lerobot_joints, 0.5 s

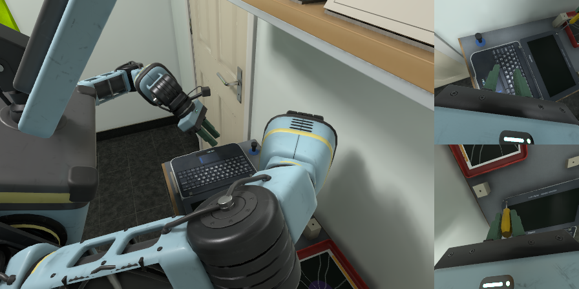R joints 141 23 -120 81 -64 75 141, 578 -150 139, 1 1 -100, -100 5 0, 19. L joints 100 49 -68 132 -122 77 49, 487 128 146, 54 -33 -77, -52 -86 0, 31. Torso joints 410. Base. Camera 290 -484 663, 24 72 -65, 94 -35 -3
{"right_j1.pos": 140.9, "right_j2.pos": 23.4, "right_j3.pos": -119.7, "right_j4.pos": 80.8, "right_j5.pos": -63.7, "right_j6.pos": 75.2, "right_j7.pos": 140.9, "right_grip.pos": 17, "left_j1.pos": 99.8, "left_j2.pos": 49.2, "left_j3.pos": -68.4, "left_j4.pos": 132.0, "left_j5.pos": -121.8, "left_j6.pos": 77.4, "left_j7.pos": 49.2, "left_grip.pos": 28, "t1.pos": 409.5, "forward.pos": 0.0, "left.pos": 0.0, "turn_left.pos": 0.0}

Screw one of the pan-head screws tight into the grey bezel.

{"right_j1.pos": 137.1, "right_j2.pos": 25.0, "right_j3.pos": -112.6, "right_j4.pos": 80.4, "right_j5.pos": -68.9, "right_j6.pos": 79.9, "right_j7.pos": 87.4, "right_grip.pos": 0, "left_j1.pos": 99.8, "left_j2.pos": 49.2, "left_j3.pos": -68.4, "left_j4.pos": 132.1, "left_j5.pos": -121.8, "left_j6.pos": 77.3, "left_j7.pos": 49.2, "left_grip.pos": 28, "t1.pos": 409.6, "forward.pos": 0.1, "left.pos": 0.1, "turn_left.pos": 0.0}
